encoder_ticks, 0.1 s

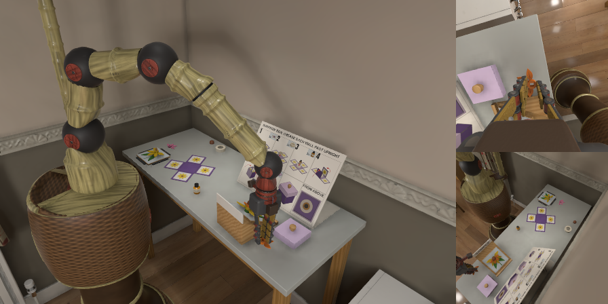R joints 29 15 58 64 0 43 47, 556 -293 71, 0 0 -100, -97 -23 0, 20. Torso joints 250. Base. Camera 233 -1002 813, 24 84 -48, 96 -27 1
2380,2219,2705,2774,2049,2542,2587,20,250,0,0,2048

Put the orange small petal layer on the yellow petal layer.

2358,2159,2693,2812,2050,2580,2470,15,250,0,0,2048
